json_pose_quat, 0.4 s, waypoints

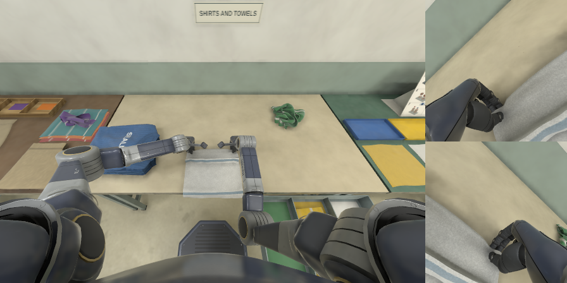R 541 -118 818, -6 0 -100, 100 7 -6, 2, tips 16 39 123, 22 56 125, 4 57 125, -13 51 122, -28 52 109. L 536 120 818, -6 0 -100, -100 5 6, 2, tips 14 -37 124, 21 -54 126, 4 -54 126, -13 -48 122, -28 -49 109. Base. Head 0 54. Camera 105 1 1516, 58 0 -81, 0 -100 0
{"right": {"position": [0.541, -0.118, 0.818], "rotation": [0.022, -0.683, -0.730, 0.023], "gripper": 0.002, "thumb": [0.016, 0.039, 0.123], "index": [0.022, 0.056, 0.125], "middle": [0.004, 0.057, 0.125], "ring": [-0.013, 0.051, 0.122], "little": [-0.028, 0.052, 0.109]}, "left": {"position": [0.536, 0.120, 0.818], "rotation": [0.023, 0.688, -0.725, -0.023], "gripper": 0.002, "thumb": [0.014, -0.037, 0.124], "index": [0.021, -0.054, 0.126], "middle": [0.004, -0.054, 0.126], "ring": [-0.013, -0.048, 0.122], "little": [-0.028, -0.049, 0.109]}, "base": [0.000, 0.000, 0.000], "head": [0.000, 0.950]}

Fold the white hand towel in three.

{"right": {"position": [0.536, -0.119, 0.841], "rotation": [0.017, -0.686, -0.727, 0.019], "gripper": 0.000, "thumb": [0.017, 0.054, 0.118], "index": [0.020, 0.046, 0.121], "middle": [0.004, 0.052, 0.124], "ring": [-0.013, 0.051, 0.121]}, "left": {"position": [0.533, 0.120, 0.839], "rotation": [0.018, 0.688, -0.725, -0.017], "gripper": 0.000, "thumb": [0.017, -0.056, 0.117], "index": [0.020, -0.041, 0.121], "middle": [0.004, -0.049, 0.123]}, "head": [0.002, 0.950]}
